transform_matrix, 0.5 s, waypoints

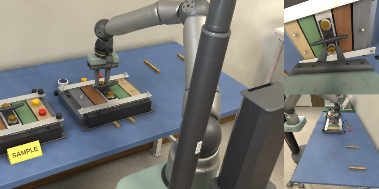R 600 -10 860, 1 -1 -100, 15 99 0, 29. Base. Camera -492 622 1592, 68 -52 -52, -55 -83 11
matrix: -0.988 0.152 0.008 0.600 0.152 0.988 -0.006 -0.010 -0.009 -0.004 -1.000 0.860; gripper: 0.029
base: 0.000 0.000 0.000

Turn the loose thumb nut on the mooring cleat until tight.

matrix: -0.969 0.246 0.007 0.600 0.246 0.969 -0.005 -0.010 -0.008 -0.003 -1.000 0.860; gripper: 0.010
